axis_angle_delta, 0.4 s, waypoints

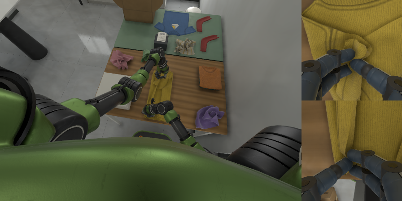R 298 61 26, 0 14 -99, 0 -99 -14, 0, tips 0 -7 145, 12 3 146, -12 2 146. L 620 17 33, 1 14 -99, -34 -93 -14, 0, tips 0 6 144, 12 -4 146, -12 -5 147. Base. Camera 89 8 871, 35 5 -93, 15 -99 0

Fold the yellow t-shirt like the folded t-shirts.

right position: 0.0 0.0 0.0; rotation: -0.99 -0.12 0.00 1.5; gripper: 0.1; thumb: 0.0 2.7 -1.7; index: 0.0 -2.0 -1.2; middle: 0.0 -2.0 -1.2
left position: -0.1 0.0 -0.2; rotation: -0.95 0.02 -0.33 1.4; thumb: 0.0 -2.5 -1.6; index: 0.0 2.0 -1.2; middle: 0.0 2.1 -1.2
base: 0.0 0.0 0.0
